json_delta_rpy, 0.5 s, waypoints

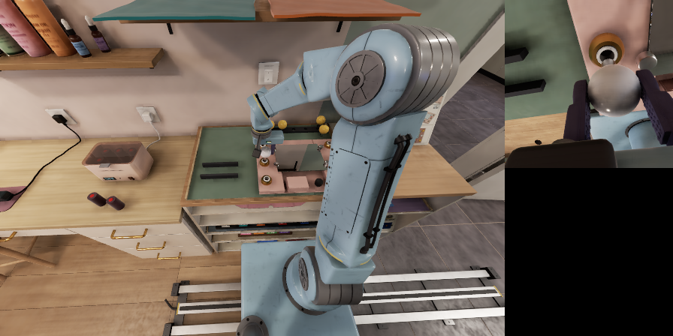R 465 132 107, 0 1 -100, 0 -100 -1, 41. Base. Camera 15 181 576, 62 -3 -79, -4 -100 0

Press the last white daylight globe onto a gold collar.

{"arm": {"position": {"x": 2.8, "y": -0.3, "z": -12.9}, "grip": 0.43}}
